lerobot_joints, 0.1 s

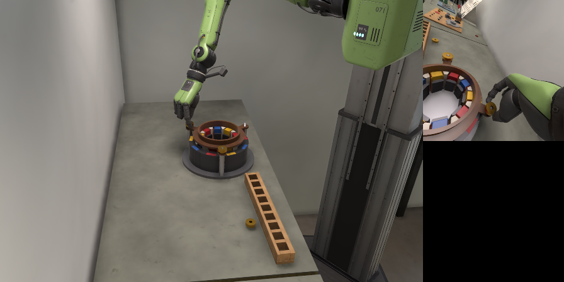R joints -52 101 105 -8 93, 404 -420 115, -1 1 -100, 98 19 0, 2, tips 1 36 124, 30 60 125, 6 45 71, -10 42 63. Torso joints 828. Base. Camera 1169 472 725, -60 -62 -50, -72 69 2
{"j1.pos": -52.3, "j2.pos": 101.3, "j3.pos": 105.4, "j4.pos": -8.2, "j5.pos": 93.3, "grip.pos": 2, "thumb_x.pos": 1.0, "thumb_y.pos": 35.9, "thumb_z.pos": 123.8, "index_x.pos": 29.6, "index_y.pos": 60.0, "index_z.pos": 125.3, "middle_x.pos": 6.4, "middle_y.pos": 44.9, "middle_z.pos": 70.6, "ring_x.pos": -10.3, "ring_y.pos": 41.9, "ring_z.pos": 62.5, "t1.pos": 828.1, "forward.pos": 0.0, "left.pos": 0.0, "turn_left.pos": 0.0}

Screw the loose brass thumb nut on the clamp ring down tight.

{"j1.pos": -52.4, "j2.pos": 101.3, "j3.pos": 105.3, "j4.pos": -8.1, "j5.pos": 93.3, "grip.pos": 0, "thumb_x.pos": 14.7, "thumb_y.pos": 44.8, "thumb_z.pos": 122.7, "index_x.pos": 22.8, "index_y.pos": 46.7, "index_z.pos": 121.2, "middle_x.pos": 6.4, "middle_y.pos": 44.8, "middle_z.pos": 70.7, "ring_x.pos": -10.3, "ring_y.pos": 41.9, "ring_z.pos": 62.6, "t1.pos": 828.1, "forward.pos": 0.1, "left.pos": 0.0, "turn_left.pos": 0.0}
